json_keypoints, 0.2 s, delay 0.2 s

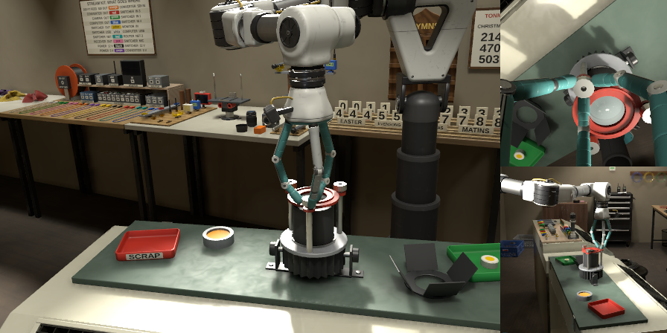R 604 -332 1037, 0 0 -100, -96 -27 0, 19, tips 0 -16 199, 14 8 199, -13 8 199. Base. Camera 1385 -335 1364, -94 -12 -32, -11 99 -5
{"arm": {"points": [604.1, -332.5, 1157.0, 622.7, -327.0, 1036.9, 585.1, -337.4, 1037.0], "thumb": [0.0, -15.6, 198.8], "index": [14.2, 8.4, 199.0], "middle": [-13.4, 7.8, 199.4]}, "base": [0.0, 0.0, 0.000]}

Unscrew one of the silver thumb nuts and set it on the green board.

{"arm": {"points": [603.7, -332.9, 1157.4, 613.9, -326.6, 1037.4, 592.7, -338.5, 1037.4], "thumb": [0.0, -5.6, 195.7], "index": [1.8, -0.6, 194.0], "middle": [1.4, 0.6, 194.3]}, "base": [-0.1, 0.0, 0.000]}
